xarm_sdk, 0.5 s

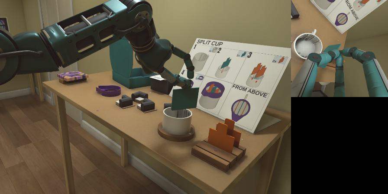R 528 86 188, 80 -9 -60, 20 -90 40, 6, tips 0 -9 152, 14 8 152, -8 5 153. Base. Camera 210 -398 341, 36 87 -34, 93 -38 2
arm.set_servo_cartesian([528.0, 85.7, 187.6, 146.4, -44.1, 37.5])
arm.set_gripper_position(35)
arm.move_thumb(0.0, -9.0, 152.4)
arm.move_index(13.8, 8.0, 152.0)
arm.move_middle(-7.9, 4.6, 153.3)
base.move(0.0, 0.0, 0.0)

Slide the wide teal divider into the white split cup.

arm.set_servo_cartesian([531.7, 126.1, 188.8, 146.2, -44.2, 63.1])
arm.set_gripper_position(0)
arm.move_thumb(0.0, -5.1, 150.4)
arm.move_index(14.0, 8.3, 152.1)
arm.move_middle(-3.0, 2.2, 150.8)
